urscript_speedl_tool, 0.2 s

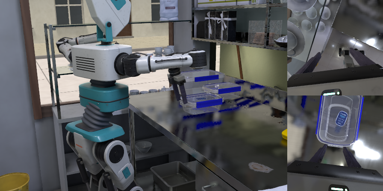R 211 509 1831, 23 97 10, 39 0 -92, 70. L -250 398 2158, -1 100 0, 81 1 -58, 125. Camera 592, -1 25 97, 100 3 0

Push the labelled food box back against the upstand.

speedl(in_tool([0.144, -0.003, 0.041, 0.00, 0.13, 0.02]), a=5) # right
rq_move(116) # right
speedl(in_tool([0.000, 0.000, 0.000, 0.00, 0.00, 0.00]), a=5) # left
rq_move(7) # left
